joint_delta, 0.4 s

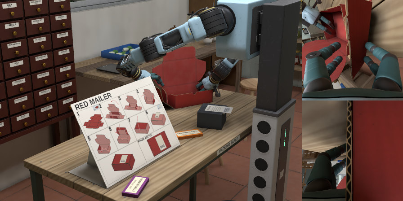R joints 39 51 -103 119 -11 -88 32, 366 -233 32, 65 -31 -69, 44 90 1, 5, tips 18 -11 129, 19 10 127, -19 9 128, -19 -12 129. L joints 64 15 -92 43 132 -70 -109, 495 6 90, -32 -69 -65, 34 55 -76, 51, tips 19 34 131, 19 -33 131, -19 -32 131, -19 35 131. Torso joints 774. Base. Camera -692 1664 739, 56 -76 -33, -81 -59 -1

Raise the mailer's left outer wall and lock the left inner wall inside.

R486479486467461488519495t500506498i500495498m500490495r500512495 L436439606392597387386499t500499500i500501500m500500500r500497500 T499
